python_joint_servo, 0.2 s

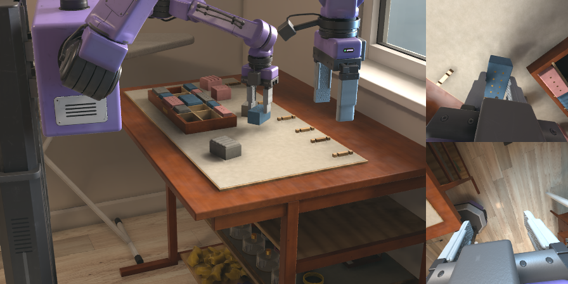R joints 151 0 -42 83 46 -90 -17, 477 -489 317, 0 0 -100, 0 -100 0, 94. L joints 96 43 73 91 -59 -92 -59, 549 204 76, 1 0 -100, -73 68 -1, 38. Torso joints 686. Base. Camera 46 -1490 679, 20 91 -37, 98 -21 -1
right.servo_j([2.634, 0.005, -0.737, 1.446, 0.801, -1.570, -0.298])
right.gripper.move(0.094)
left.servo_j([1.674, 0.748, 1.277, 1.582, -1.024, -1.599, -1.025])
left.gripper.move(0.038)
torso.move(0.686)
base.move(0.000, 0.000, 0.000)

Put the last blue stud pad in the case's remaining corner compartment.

right.servo_j([2.637, 0.003, -0.737, 1.447, 0.801, -1.572, -0.297])
left.servo_j([1.788, 0.917, 1.241, 1.838, -0.981, -1.654, -0.675])
left.gripper.move(0.029)
